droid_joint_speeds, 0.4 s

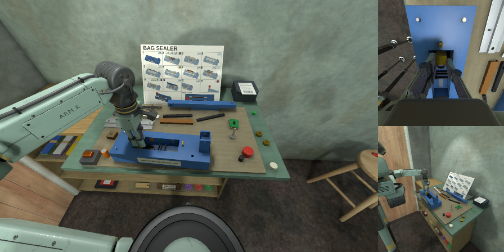R joints -89 106 78 122 -110 -91 -116, 581 167 92, 0 0 -100, 99 -14 0, 22. Torso joints 610. Base. Camera 236 -3 520, 69 -2 -73, -4 -100 0

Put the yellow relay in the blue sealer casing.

[0.00, -0.03, 0.05, 0.03, 0.05, 0.03, -0.01, 0.86, 0.000, 0.000, 0.000, 0.000]
